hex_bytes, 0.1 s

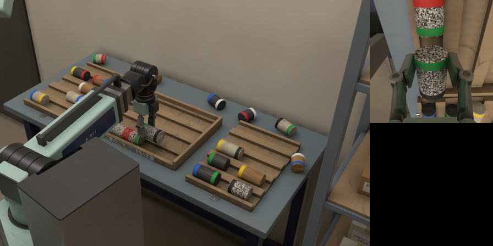R -124 1009 1318, 0 100 0, 57 0 82, 47. Base. Camera 1082, 1 60 80, 100 -1 0

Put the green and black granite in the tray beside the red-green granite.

80880488A800800800A39800800800
